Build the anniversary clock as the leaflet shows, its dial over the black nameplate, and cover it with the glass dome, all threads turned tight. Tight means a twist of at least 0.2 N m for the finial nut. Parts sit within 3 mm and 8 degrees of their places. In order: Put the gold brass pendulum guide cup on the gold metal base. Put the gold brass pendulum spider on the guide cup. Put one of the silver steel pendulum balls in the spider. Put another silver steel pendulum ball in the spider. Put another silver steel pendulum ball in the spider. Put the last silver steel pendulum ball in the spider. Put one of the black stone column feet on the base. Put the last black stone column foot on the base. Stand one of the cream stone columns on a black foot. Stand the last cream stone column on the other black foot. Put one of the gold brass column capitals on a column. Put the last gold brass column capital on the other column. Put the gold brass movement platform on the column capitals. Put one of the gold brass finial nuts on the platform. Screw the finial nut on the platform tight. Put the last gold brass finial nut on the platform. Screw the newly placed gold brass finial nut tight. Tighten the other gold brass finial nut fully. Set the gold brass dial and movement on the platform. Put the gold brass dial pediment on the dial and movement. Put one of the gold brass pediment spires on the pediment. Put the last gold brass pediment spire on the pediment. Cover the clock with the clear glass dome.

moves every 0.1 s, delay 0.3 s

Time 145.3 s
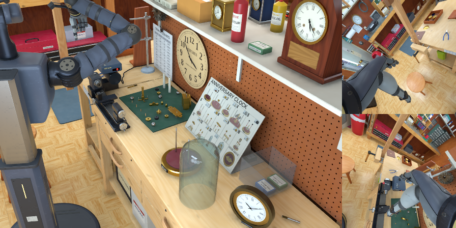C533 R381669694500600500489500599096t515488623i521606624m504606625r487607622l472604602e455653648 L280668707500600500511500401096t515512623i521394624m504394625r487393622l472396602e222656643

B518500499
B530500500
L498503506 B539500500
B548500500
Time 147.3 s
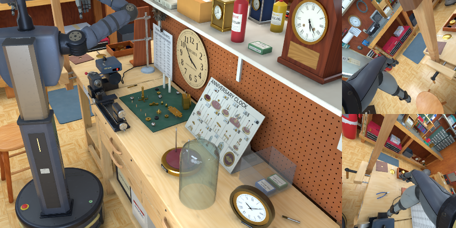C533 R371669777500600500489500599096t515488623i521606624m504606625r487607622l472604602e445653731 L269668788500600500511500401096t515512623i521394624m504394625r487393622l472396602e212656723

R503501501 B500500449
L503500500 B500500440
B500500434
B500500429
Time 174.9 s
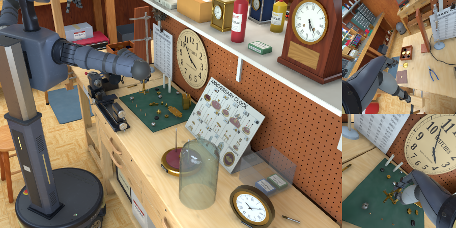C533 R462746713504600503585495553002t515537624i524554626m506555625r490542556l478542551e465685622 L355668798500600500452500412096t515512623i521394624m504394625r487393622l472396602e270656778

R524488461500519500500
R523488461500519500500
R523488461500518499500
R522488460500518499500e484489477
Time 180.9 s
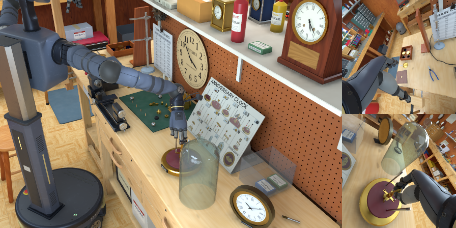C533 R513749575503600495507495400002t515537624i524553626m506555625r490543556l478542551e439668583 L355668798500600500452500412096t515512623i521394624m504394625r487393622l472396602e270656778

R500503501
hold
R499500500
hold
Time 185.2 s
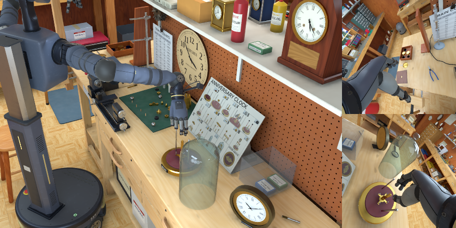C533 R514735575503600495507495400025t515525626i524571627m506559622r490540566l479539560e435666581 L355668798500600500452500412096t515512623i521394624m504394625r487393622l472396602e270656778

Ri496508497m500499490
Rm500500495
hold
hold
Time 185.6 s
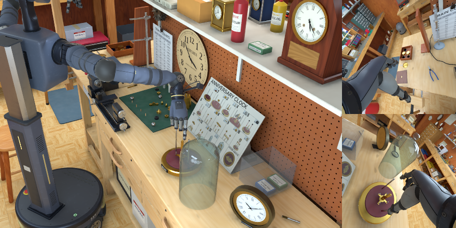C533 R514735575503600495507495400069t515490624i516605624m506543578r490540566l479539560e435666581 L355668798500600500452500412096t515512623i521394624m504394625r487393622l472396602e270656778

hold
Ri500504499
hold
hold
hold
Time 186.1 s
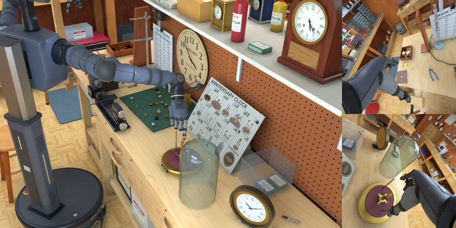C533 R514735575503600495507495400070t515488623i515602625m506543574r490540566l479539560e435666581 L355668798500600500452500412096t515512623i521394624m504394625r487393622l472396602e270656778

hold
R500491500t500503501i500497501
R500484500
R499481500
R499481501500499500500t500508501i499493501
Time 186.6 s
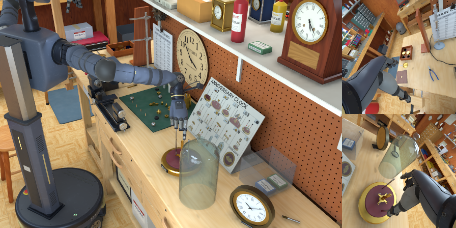C533 R514735575503600495507495400072t515488623i515606624m506543574r490540566l479539560e435666581 L355668798500600500452500412096t515512623i521394624m504394625r487393622l472396602e270656778

R498479505t500514501i499486501
R496479509500499501500t500513500i500486500
R496488511500498501500t500511500i500489500
R495500514500497501500t500511500i500489500
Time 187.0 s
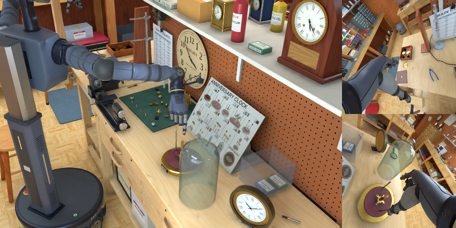C533 R513727575503600495507495400065t515492624i515601625m506543574r490540566l479539560e434664580 L355668798500600500452500412096t515512623i521394624m504394625r487393622l472396602e270656778

R491509522500497502500t500514500i500488500
R487515531500495503500t500512500i500489500
R485520539500494504500t500501500i500498500
R483522544500493504500t501505499i501494499m500500499r500500498l500500499
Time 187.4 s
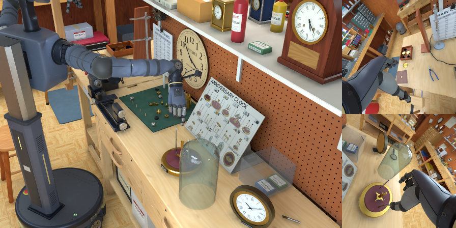C533 R511722580502600495510495401041t515508625i515585626m506543574r490540566l479539560e433662580 L355668798500600500452500412096t515512623i521394624m504394625r487393622l472396602e270656778

R482523545500493504500t500502500i500497500m500501500r499500500l500501500
R482524544500493505500r499500500l500501500
R483524544500493505500t500501500i500498500r500500501
R483524544500493504500t500507499i500492499m500500499r500500499l500500499
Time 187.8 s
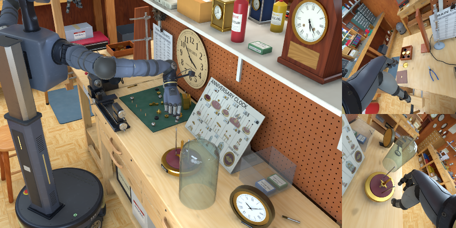C533 R504732599497600495521496402026t515518624i515574625m506543574r490540565l479539559e437663582 L355668798500600500452500412096t515512623i521394624m504394625r487393622l472396602e270656778

R483524544500493504500t500501500i500499500m500500501r501500500l500499500
R482525544500493505500i500502500m500500501
R482525544500493505500m500500501r500500501
R483525544500493504500
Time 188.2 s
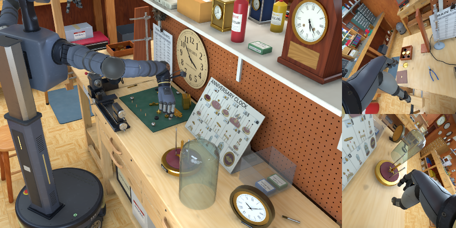C533 R496742618491599493531496405019t515523624i515569625m506544573r490540566l478540559e445667589 L355668798500600500452500412096t515512623i521394624m504394625r487393622l472396602e270656778

R484525542500494504500
R484524539500494504500
R487518530500495503500
R491512520500497502500
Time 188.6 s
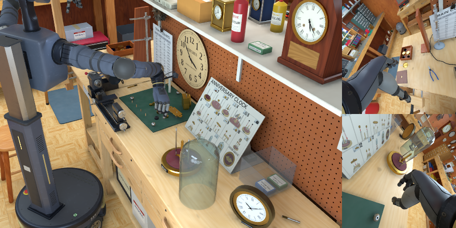C533 R489752635486599492540498408022t515521624i515573625m506544574r490540566l478539560e453672597 L355668798500600500452500412096t515512623i521394624m504394625r487393622l472396602e270656778

R494512511500498501500
R495515504
R495515500
R496513499
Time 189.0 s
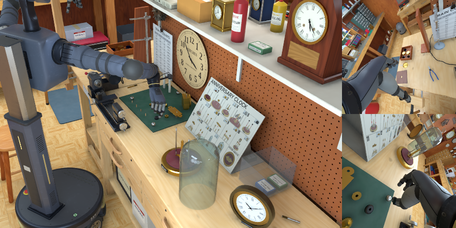C533 R483761649482598490547500412023t515521624i515573625m506544574r490540566l478539560e459678607 L355668798500600500452500412096t515512623i521394624m504394625r487393622l472396602e270656778

R498507499
R499502499
hold
hold
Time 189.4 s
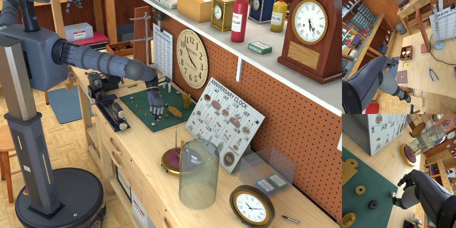C533 R481767650482598490548500412023t515521624i515573625m506544574r490540566l478539560e461680610 L355668798500600500452500412096t515512623i521394624m504394625r487393622l472396602e270656778

R500501500499500502500
R499504500498500505500
R498508500496500508500
R498511500494500510500
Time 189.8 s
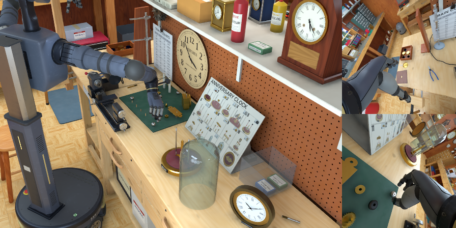C533 R481768650482598490548500412023t515521624i515573625m506544574r490540566l478539560e461680610 L355668798500600500452500412096t515512623i521394624m504394625r487393622l472396602e270656778

R498514499494500511500
R497515498494500511500
R497512499496500508500
R498509499497500505500e504502511
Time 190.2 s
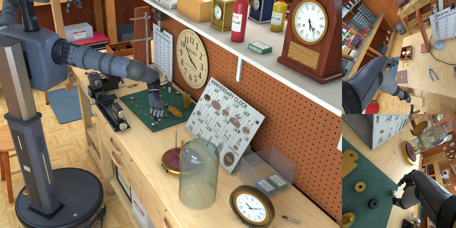C533 R480771649471594484548500412023t515521624i515573625m506544574r490540566l478539560e462683614 L355668798500600500452500412096t515512623i521394624m504394625r487393622l472396602e270656778

Re502501507
R500501501500499501500
hold
Rt500505500i500497500
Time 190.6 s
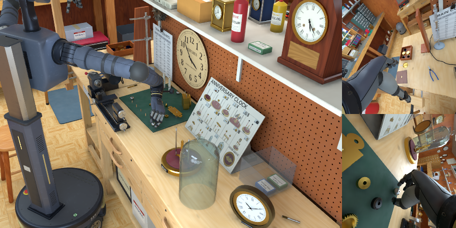C533 R478776648459589478547500412023t515521624i515573625m506544574r490540566l478539560e464686620 L355668798500600500452500412096t515512623i521394624m504394625r487393622l472396602e270656778

Rt500506500i500496500
hold
Rt500505500i499496500
Rt500504500i499496500
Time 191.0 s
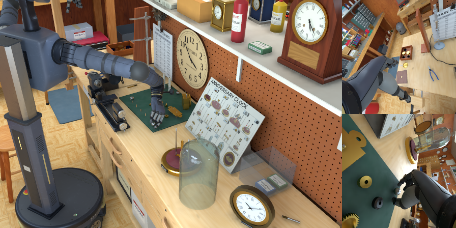C533 R478776649459588478548500412022t515521624i515573625m506544574r490540566l478539560e464686620 L355668798500600500452500412096t515512623i521394624m504394625r487393622l472396602e270656778

Rt500504500i500496500
Rt500504500i500495500
Rt500504500i500495500
Rt500502499i500498499
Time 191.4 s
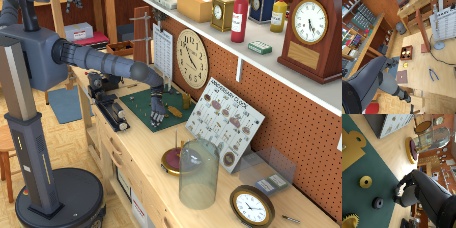C533 R478776649459588478548500412013t515528625i515568625m506544574r490540566l478539560e464686620 L355668798500600500452500412096t515512623i521394624m504394625r487393622l472396602e270656778

Rt500507498i501493498m500500498r500500498l501501499
Rt501513496i502488496m500500497r500500497l501500497
Rt501514495i502487496
Rt501515495i502487496m500500497r500500497l501500497
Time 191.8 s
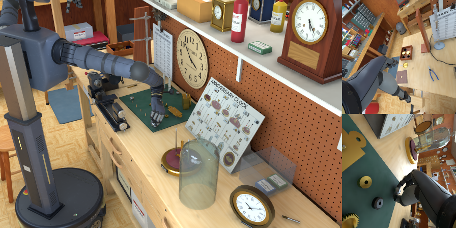C533 R478776649459588478548500412010t515530625i515566625m506544574r490540566l478539560e464686620 L355668798500600500452500412096t515512623i521394624m504394625r487393622l472396602e270656778

R500497500t501514496m500500497r500500497l501501497
R500494500m500500497
R500490500m500500497r500500497l500500498
R500487500m500500497l500500498
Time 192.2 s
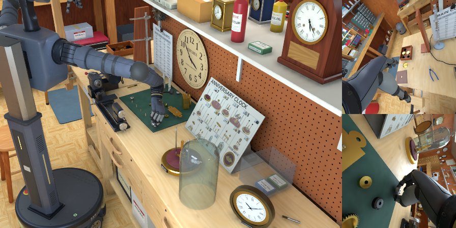C533 R478776649459588478548500412008t515531624i515564625m506544571r490540563l479539556e464686620 L355668798500600500452500412096t515512623i521394624m504394625r487393622l472396602e270656778

R500486500m500500497r500501497l500500498
R499487500
R499492499m500500497r500501498l500501498
R500497500
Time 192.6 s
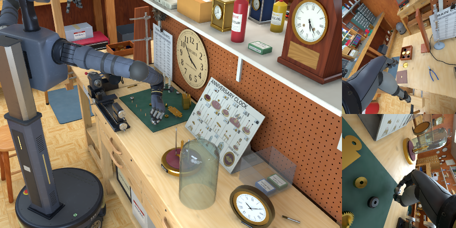C533 R478772649459588478548500412008t515531624i515564625m506544567r490540559l479540553e464685619 L355668798500600500452500412096t515512623i521394624m504394625r487393622l472396602e270656778

hold
Rm500501499r499501499l500501499
R500499500
R500493500
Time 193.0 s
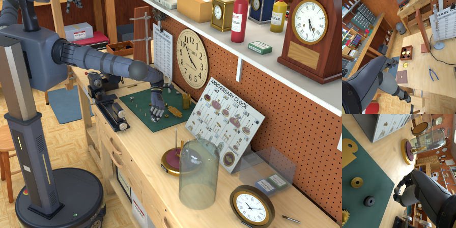C533 R478769648459588478548500412008t515531624i515564625m506544564r490541557l478541551e463684617 L355668798500600500452500412096t515512623i521394624m504394625r487393622l472396602e270656778

R500487499t502513496r500502499
R501485498
R502484495
R505486489
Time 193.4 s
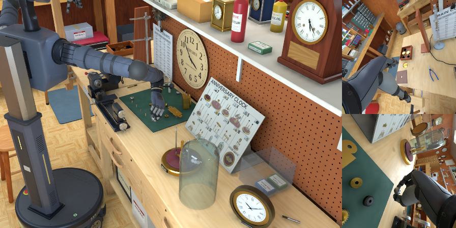C533 R478767648459588478548500412008t515531624i515564625m506545563r490542556l478542551e463683617 L355668798500600500452500412096t515512623i521394624m504394625r487393622l472396602e270656778

R510487482
R516483473
R521478464
R523476458501501500500
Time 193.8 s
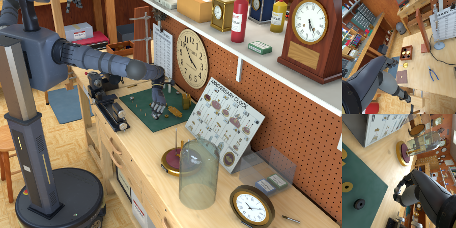C533 R481760644459588478548500412008t516531624i515564625m506545563r490543556l478542550e461680611 L355668798500600500452500412096t515512623i521394624m504394625r487393622l472396602e270656778

R523475457e483489473
R524475457
R524476457
R524477457500500500500
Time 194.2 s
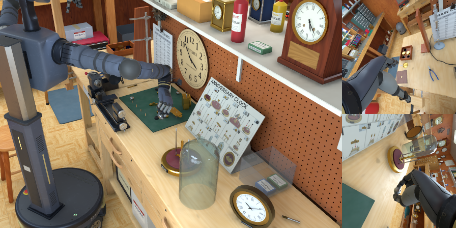C533 R489751629458588479547501412008t516531624i515564625m506545563r490543556l478542550e456675603 L355668798500600500452500412096t515512623i521394624m504394625r487393622l472396602e270656778

R525477457
R524477456500500500500
R524477456
R524477457500500500500
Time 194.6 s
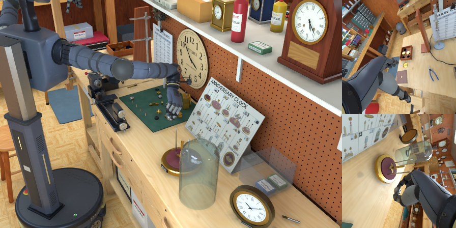C533 R500740610458588480547502412008t516531624i515564625m506545563r490543556l478542550e450671594 L355668798500600500452500412096t515512623i521394624m504394625r487393622l472396602e270656778

R524479459
R519483466500500500500
R514489475
R511494481
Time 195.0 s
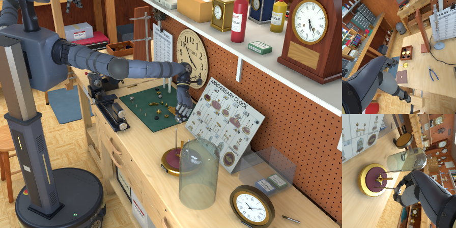C533 R511730590457588481547503412008t516531624i515564625m506545563r490543556l478542550e447668591 L355668798500600500452500412096t515512623i521394624m504394625r487393622l472396602e270656778

R510501484
R509518485
R508535487
R506546491
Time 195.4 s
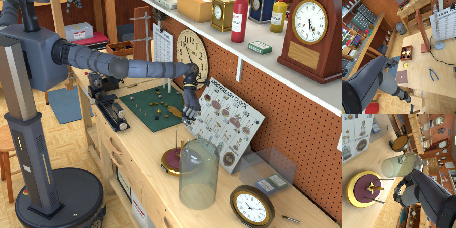C533 R517726579457588481547504412008t516531624i515564625m506545563r490543556l478542550e448668592 L355668798500600500452500412096t515512623i521394624m504394625r487393622l472396602e270656778

R503550496
R501546499
R500539500501500499500
R499530500
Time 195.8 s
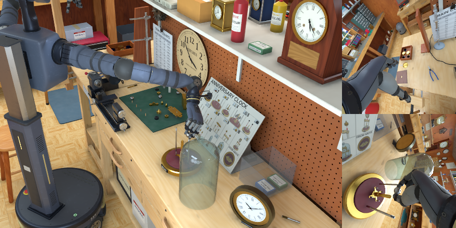C533 R520743574456588481547504412008t516531624i515564625m506545563r490543556l478542550e452672597 L355668798500600500452500412096t515512623i521394624m504394625r487393622l472396602e270656778

R499520500
R500510501
hold
R500500500
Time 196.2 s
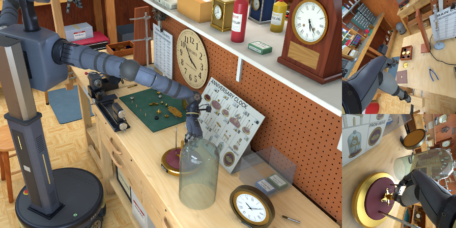C533 R520759574457588481547504412008t516531624i515564625m506545563r490543556l478542550e457677603 L355668798500600500452500412096t515512623i521394624m504394625r487393622l472396602e270656778

hold
hold
R500501500499500500500
R499502499
R499502500499500499500
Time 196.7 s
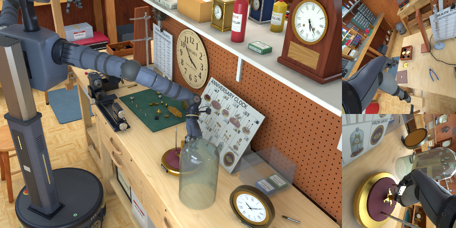C533 R520760574457588481547504412008t516531624i515564625m506545563r490543556l478542550e458678604 L355668798500600500452500412096t515512623i521394624m504394625r487393622l472396602e270656778

R500502500
R500503500
R500503500
R500502499
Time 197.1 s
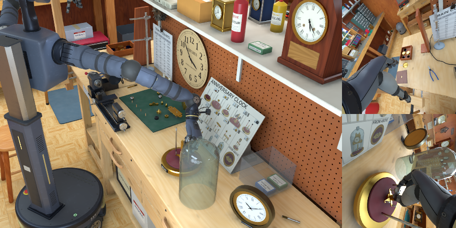C533 R520761574458589480547502412008t516531624i515564625m506545563r490543556l478542550e458678604 L355668798500600500452500412096t515512623i521394624m504394625r487393622l472396602e270656778

R500502500
hold
hold
hold
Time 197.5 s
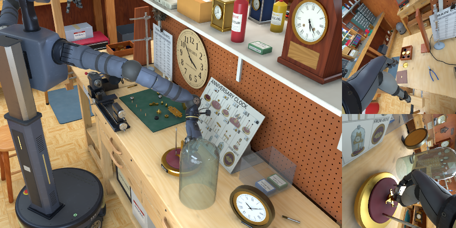C533 R520763574458588480547502412008t516531624i515564625m506545563r490543556l478542550e458678605 L355668798500600500452500412096t515512623i521394624m504394625r487393622l472396602e270656778

R500503500
R500507500
R500508500
R500507500
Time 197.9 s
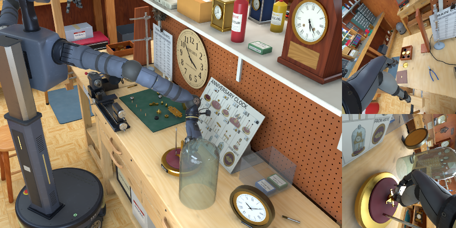C533 R520763574458589480547502412008t516531624i515564625m506545563r490543556l478542550e458678606 L355668798500600500452500412096t515512623i521394624m504394625r487393622l472396602e270656778

R500504500
hold
hold
Rt500510497i501490497
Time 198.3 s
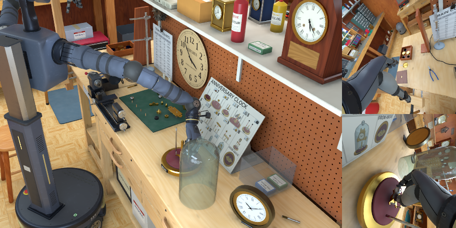C533 R520766574458588480547502412008t516531624i515564625m506545563r490543556l478542550e459680608 L355668798500600500452500412096t515512623i521394624m504394625r487393622l472396602e270656778

Rt500503499i500497499
Rt500499500i500501500
Rt500498500i500502500
Rt500497500i500503500
hold
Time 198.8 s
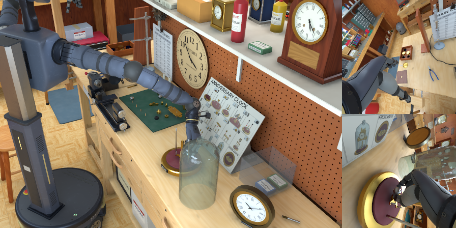C533 R520767574458588480547502412009t515531624i515565625m506545563r490543556l478542550e459680608 L355668798500600500452500412096t515512623i521394624m504394625r487393622l472396602e270656778

hold
Rt500497500m500499505r500499502l500499501
Rm500500506r500498506l501498505
Rm500500506r500498504l500498504
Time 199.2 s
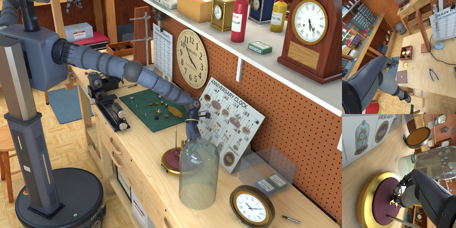C533 R520766574458588480547502412014t515528624i515568625m506545563r490543556l478542550e459680608 L355668798500600500452500412096t515512623i521394624m504394625r487393622l472396602e270656778

Rm500501504r500499507l501499506
Rt500499500m500500502r500499505
R499499500m500500502r500499505l501500504
R499492500m500500502r500500502l500500502
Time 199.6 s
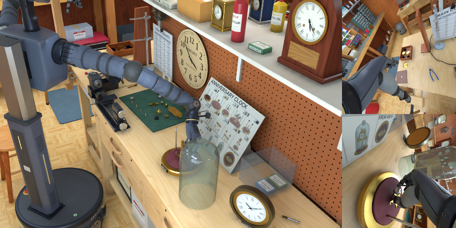C533 R520766574458589480547502412016t515525624i515569625m507544569r490541560l478539555e459680608 L355668798500600500452500412096t515512623i521394624m504394625r487393622l472396602e270656778

R500485500r500500501
R500481500m500500502l500500501
R499481502t500496500i500504500
R498485505500499500500
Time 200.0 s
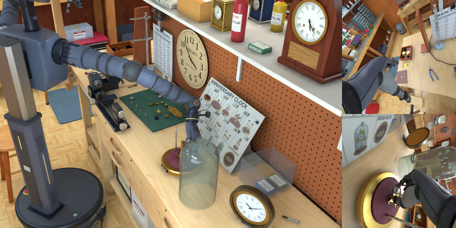C533 R520764574458588480547502412017t515525624i515569625m507544571r490540566l479539559e459679607 L355668798500600500452500412096t515512623i521394624m504394625r487393622l472396602e270656778

R497489511501497500500m500500501e492495487
R496494520501495500500
R493498528501494499500m500499501
R490500539501492499500
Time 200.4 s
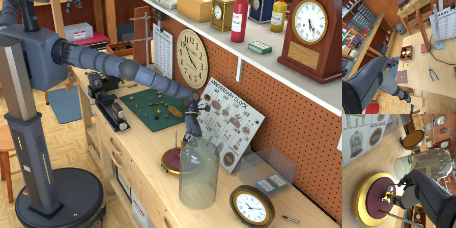C533 R520757576458589480548502412022t515521624i515572625m507544573r490540566l479539560e456676602 L355668798500600500452500412096t515512623i521394624m504394625r487393622l472396602e270656778

R488500548502489498500
R487501552502488498500
R487501553502488498500
R487501553502489499500
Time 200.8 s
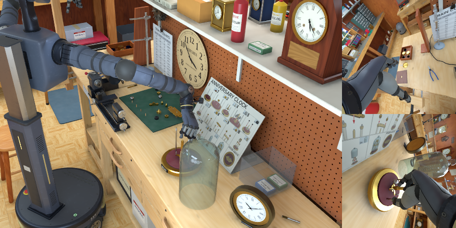C533 R516756593464590476560503420022t515521624i515573625m507543574r490540566l479539560e452673597 L355668798500600500452500412096t515512623i521394624m504394625r487393622l472396602e270656778

R487501553503489499500
R487502553503488499500
R487502553502488499500
R487502553502488499500
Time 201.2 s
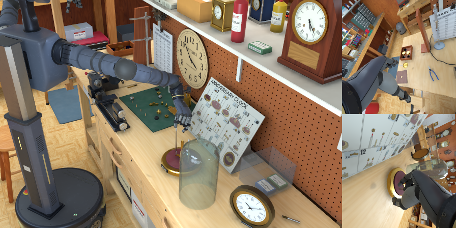C533 R511756613470591473572503430022t515521624i515573625m507543574r490540566l479539560e453673597 L355668798500600500452500412096t515512623i521394624m504394625r487393622l472396602e270656778

R487502553503488499500
R487502553503488499500
R487502552502489499500
R487502552503488498500
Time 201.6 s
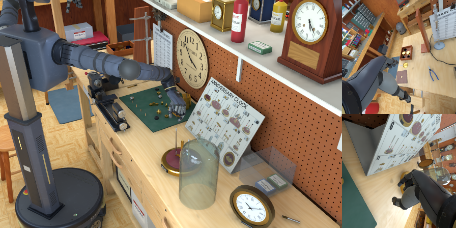C533 R505757637477593471584503445022t515521624i515573625m507543574r490540566l479539560e456675602 L355668798500600500452500412096t515512623i521394624m504394625r487393622l472396602e270656778

R487502553503488498500
R487502553503488499500e513509528
R487503552502488499500
R487502552502488499500
